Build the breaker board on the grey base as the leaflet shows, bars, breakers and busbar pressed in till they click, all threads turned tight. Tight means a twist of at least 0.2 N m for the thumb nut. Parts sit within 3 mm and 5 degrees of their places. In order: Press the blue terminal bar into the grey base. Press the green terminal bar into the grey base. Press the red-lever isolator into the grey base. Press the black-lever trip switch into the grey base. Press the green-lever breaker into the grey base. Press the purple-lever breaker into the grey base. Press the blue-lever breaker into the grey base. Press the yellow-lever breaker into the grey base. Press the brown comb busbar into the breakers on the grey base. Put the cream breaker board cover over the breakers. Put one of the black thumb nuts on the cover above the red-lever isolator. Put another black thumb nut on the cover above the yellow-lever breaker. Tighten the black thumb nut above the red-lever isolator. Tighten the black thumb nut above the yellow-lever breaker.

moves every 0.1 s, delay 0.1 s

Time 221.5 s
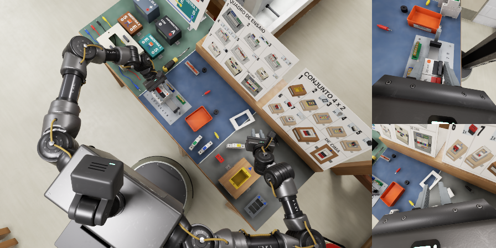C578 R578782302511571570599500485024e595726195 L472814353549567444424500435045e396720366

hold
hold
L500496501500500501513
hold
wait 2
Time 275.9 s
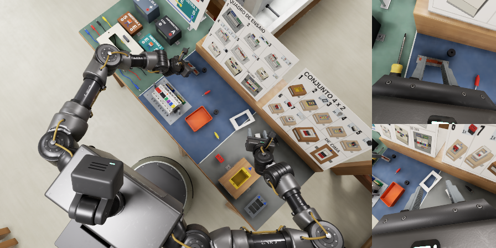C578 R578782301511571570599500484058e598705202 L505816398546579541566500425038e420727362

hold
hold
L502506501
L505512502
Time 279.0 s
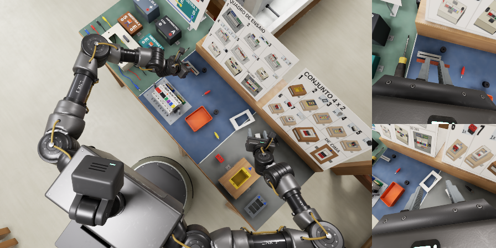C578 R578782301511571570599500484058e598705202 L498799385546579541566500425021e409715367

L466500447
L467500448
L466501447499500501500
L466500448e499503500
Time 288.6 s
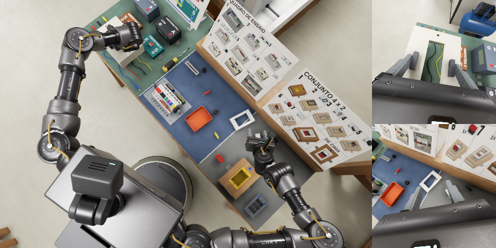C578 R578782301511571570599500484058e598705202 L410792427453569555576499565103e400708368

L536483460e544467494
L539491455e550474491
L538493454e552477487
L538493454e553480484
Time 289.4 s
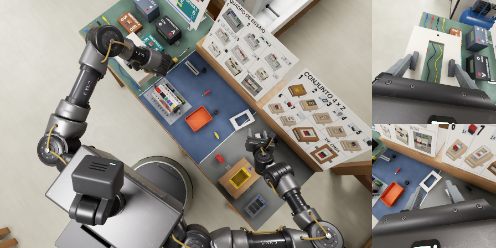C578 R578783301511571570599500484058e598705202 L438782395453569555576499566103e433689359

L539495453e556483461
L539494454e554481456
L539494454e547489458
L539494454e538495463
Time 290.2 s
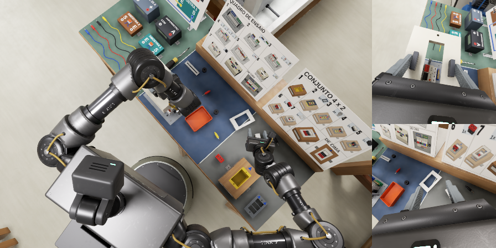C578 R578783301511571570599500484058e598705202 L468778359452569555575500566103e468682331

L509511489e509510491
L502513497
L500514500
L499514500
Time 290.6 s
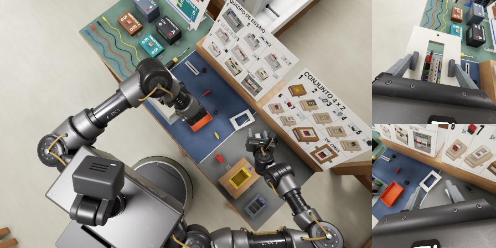C578 R578783301511571570599500484058e598705202 L473782353452569555575500566103e472686327

L500512499
L500507499
hold
hold
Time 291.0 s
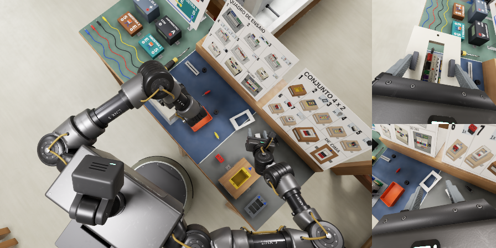C578 R578783301511571570599500484058e598705202 L473787353452569555575500566103e473691327

hold
hold
hold
L499505500
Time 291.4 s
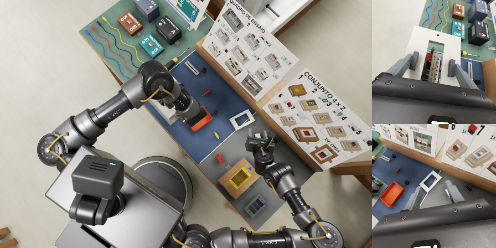C578 R578783301511571570599500484058e598705202 L473787353452569555575500566103e473691327

L497510500
L497516500
L499519500
L500521500
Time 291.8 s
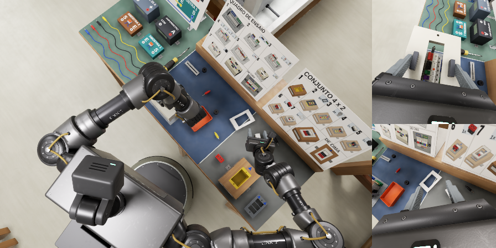C578 R578783301511571570599500484058e598705202 L472792354452569555575500566103e473694327

L500521499
L500519499
L500516499
L499510500
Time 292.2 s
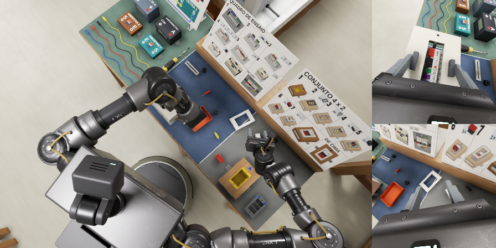C578 R578783301511571570599500484058e598705202 L472801353452569555575500566103e474703326

hold
L500500500
hold
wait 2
L500505499
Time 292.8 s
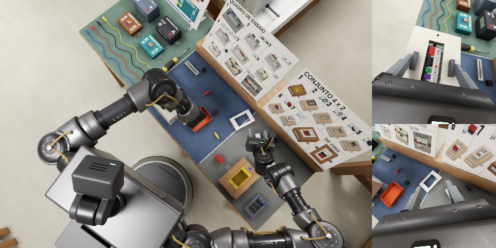C578 R578783301511571570599500484058e598705202 L472802354452569555575500566103e474704326

L500510498
L500510499
L500506500
L500505500499500500500
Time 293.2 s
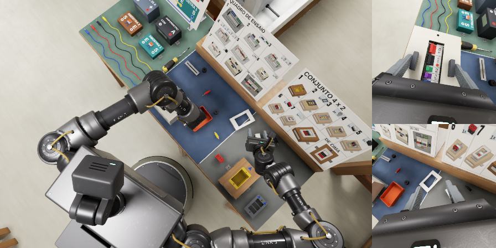C578 R578783301511571570599500484058e598705202 L472806353452569555575500566103e475708326

L500506499
L500507500e498509502
L500507500e499510501
L499506500e498509502
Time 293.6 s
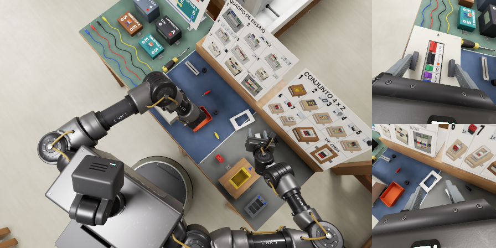C578 R578783301511571570599500484058e598705202 L472809353452569554575501566103e474711326

L500504499
L500503499
hold
L500501499
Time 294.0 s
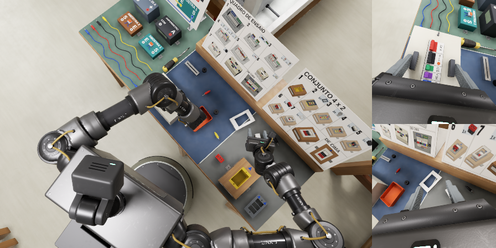C578 R578782301511571570599500484058e598705202 L472810353452568555575500566103e474712326

hold
hold
L500502500499500499510
hold
hold
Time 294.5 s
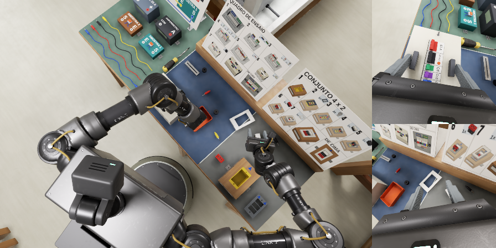C578 R578783301511571570599500484058e598705202 L472810353452569555575500566110e474712326

hold
L500494500
L500483500
L503478503500502500495
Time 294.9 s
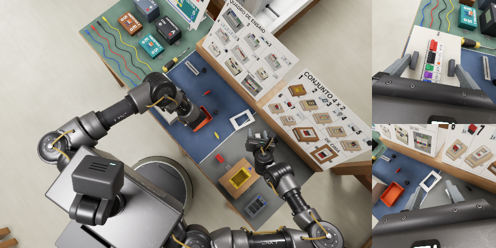C578 R578783301511571570599500484058e598705202 L472807353453569554576500566110e474710327

L509483509500507500500
L519491518499514500485
L531497527498522500500e495495505
L539499534497528499489e491499514
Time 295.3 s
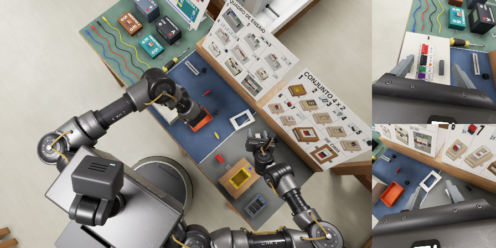C578 R578782301511571570599500484058e598705202 L477803358460570559583501555095e474705328

L542501535497531499500e483502521
L542500536497532499489e478502526
L542501535497532499500e474504529
L543500535497532499489e469506532
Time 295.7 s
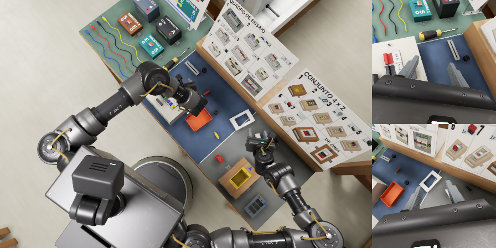C578 R578782301511571570599500484058e598705202 L496803373490573567599502512073e466706337

L543501534497532499500e466508532
L543501534497531499489e466508530
L543502534497532498500e466513526
L538507530498528498495e473519519
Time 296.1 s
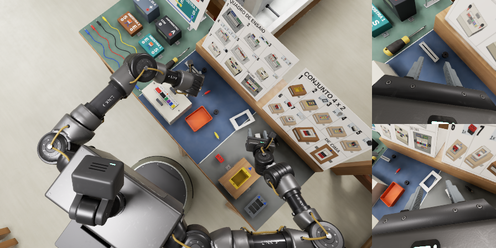C578 R578782301511571570599500484058e598705202 L511803384515576563597502475051e457708346

L530513525499522498500e481526511
L520522517499514499500e488532503
L511529510e495533496
L504531505
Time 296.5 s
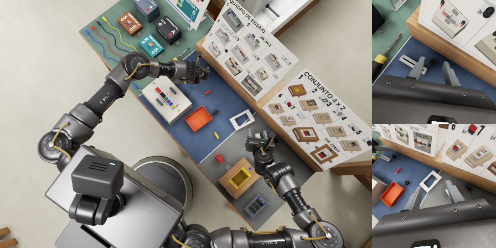C578 R578782301511571570599500484058e598705202 L522809393531577556587500451046e449718350

L502528503
L501518502
L501510501
hold
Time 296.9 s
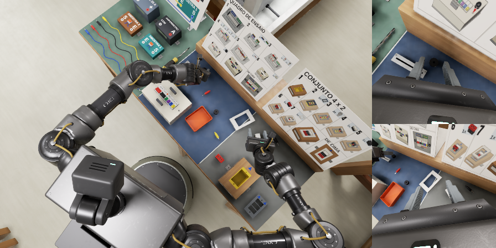C578 R578783301511571570599500484058e598705202 L523819395532577556587500451046e451728347

hold
hold
hold
L502506502
L505513503501501499500
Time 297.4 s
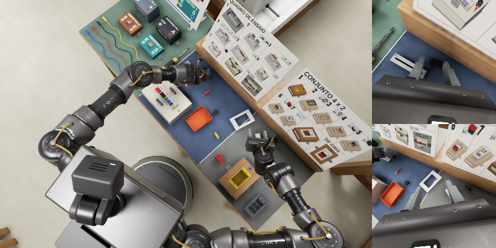C578 R578783301511571570599500484058e598705202 L523819395532577556587500451046e451728346

L506518504
L505517504e506522486
L502511504500500500500e503516490
hold
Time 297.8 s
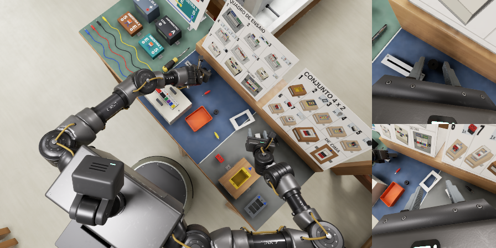C578 R578783301511571570599500484058e598705202 L525826397533576556587500450046e454735342

hold
L499499500500500500468
hold
L500500500
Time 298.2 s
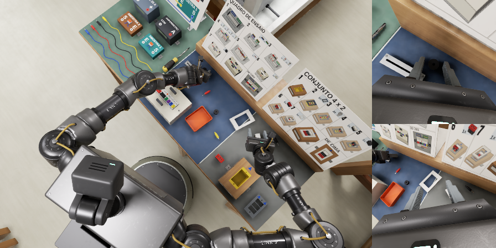C578 R578782301511571570599500484058e598705202 L525826397533576556587500450039e454737341

hold
hold
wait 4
L500487500
L500473500
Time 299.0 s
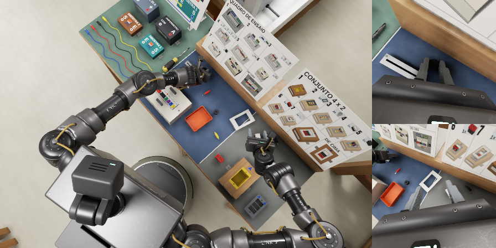C578 R578783301511571570599500484058e598705202 L525826397532576556587500450025e453736341

L497456500500501500500
L493450498500503500500
L484451495500508500500
L473460491500513500500
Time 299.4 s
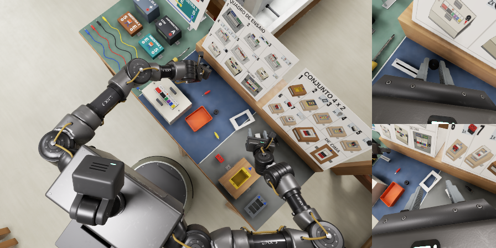C578 R578783301511571570599500484058e598705202 L524812396534576555586500448025e448724350

L461472487500519500500
L453483483499523500500
L447491480499525500500e424485525
L447493479499525500500e422491519
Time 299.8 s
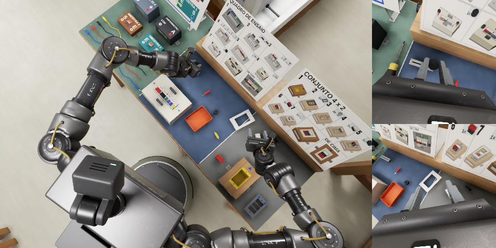C578 R578783301511571570599500484058e598705202 L510800392545576547572501430025e427710363

L446494479499526500500e419499512
L447494479500527500500e423501505
L447494479500527499500
L446494479500526499500e430500494
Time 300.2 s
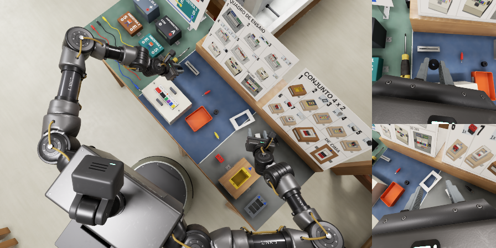C578 R578782301511571570599500484058e598705202 L490797384558577529544501410025e397708368

L445494479499526500500e435498490
L446495479499526500500
L454499482499522500500
L463504485500518500500e465507488
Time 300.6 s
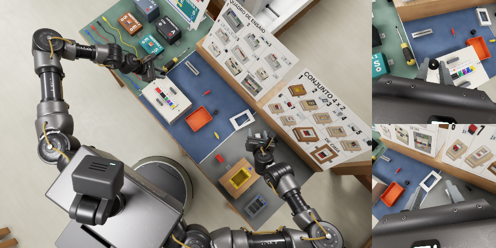C578 R578782301511571570599500484058e598705202 L466795375565576505507500400025e367707364

L477509491500511500500
L488512496500506500500
L496514499
L499514500
